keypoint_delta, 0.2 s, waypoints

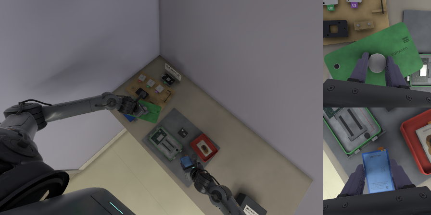R 146 915 14, -18 90 39, 93 2 36, 54. L -107 860 322, 32 91 25, 61 1 -79, 37. Base. Camera 983, 0 93 36, 100 0 0

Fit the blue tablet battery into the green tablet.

R467499543504503486478501495 L500500501494499507505499491 B500500500
